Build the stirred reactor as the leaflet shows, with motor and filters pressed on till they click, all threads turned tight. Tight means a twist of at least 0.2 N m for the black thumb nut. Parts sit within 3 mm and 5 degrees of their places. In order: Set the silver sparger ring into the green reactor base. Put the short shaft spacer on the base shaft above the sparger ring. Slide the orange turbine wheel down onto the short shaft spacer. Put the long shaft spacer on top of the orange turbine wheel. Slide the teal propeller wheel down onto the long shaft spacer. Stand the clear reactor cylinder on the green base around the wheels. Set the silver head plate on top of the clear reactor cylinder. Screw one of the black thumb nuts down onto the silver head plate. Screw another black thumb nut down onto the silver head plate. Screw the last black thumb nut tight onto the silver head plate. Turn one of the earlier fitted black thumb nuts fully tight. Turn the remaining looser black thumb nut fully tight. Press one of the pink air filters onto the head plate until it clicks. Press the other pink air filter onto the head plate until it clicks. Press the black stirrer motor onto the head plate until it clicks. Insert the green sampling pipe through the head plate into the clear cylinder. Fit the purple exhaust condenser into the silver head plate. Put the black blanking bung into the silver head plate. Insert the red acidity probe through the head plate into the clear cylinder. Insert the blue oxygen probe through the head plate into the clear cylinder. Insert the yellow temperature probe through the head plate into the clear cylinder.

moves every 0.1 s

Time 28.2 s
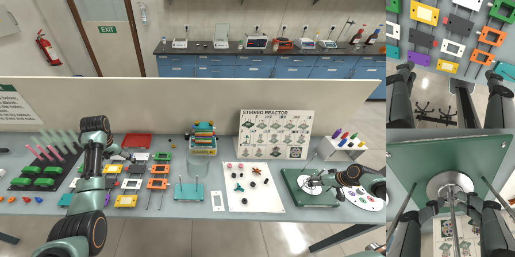C542 R650680348495593537400493504020t500481645i512518646m488519646e627590261 L417647353500600500598500521126t500575645i512426647m488426647e432611277 E488542

R480501466492507505500t500502500m500498500
R470515466490511506500t500499500m500500501
R460515475491515504500
R454506487493517501500
R448498497494519499500
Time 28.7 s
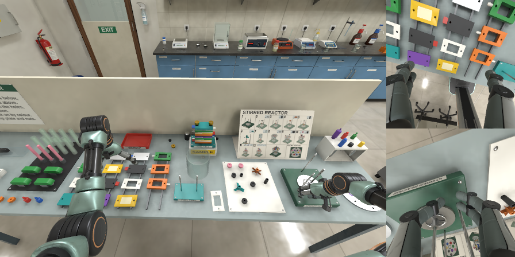C542 R632684337497597524404490528020t500481645i512518646m488518647e631584256 L417647353500600500598500521126t500575645i512426647m488426647e432611278 E488542

R444494503495521498500
R444492511496523498500m500500499
R444492516496525500500
R446493521496525501500
R447495524496525502500
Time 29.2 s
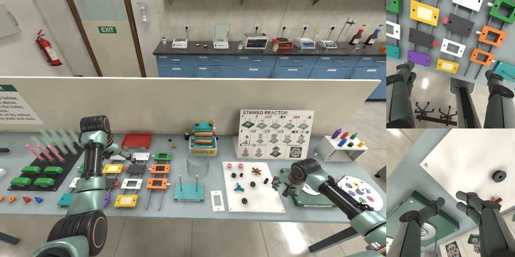C542 R603681345506599516424494565020t500481645i512518646m488518646e618605257 L417647353500600501598500521126t500575645i512426647m488426647e432611278 E488542

R448497526496526503500
R451499528497526504500
R452502531497526505500
R454504533497526505500
R457505533498525505500
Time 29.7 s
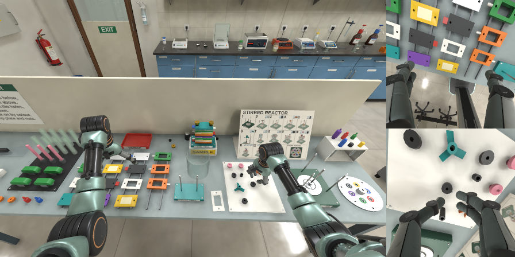C542 R579683361503600507463495593020t500481645i512518646m488518646e588623275 L417647353500600501598500521126t500575645i512426647m488426647e433611278 E488542

R461507531499523505500
R471508524499517504500
R482509515500511502500
R492506507501505501500
hold
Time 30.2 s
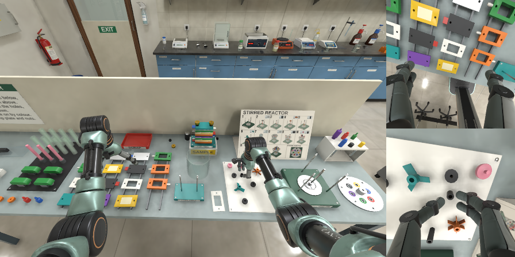C542 R568687370500600506485494599020t500481645i512518646m488518646e574622287 L418647353500600501598500521126t500575645i512426647m488426647e433611277 E488542

hold
R500499498500500500500
hold
R500503498
R500509497500500501500
R500514497
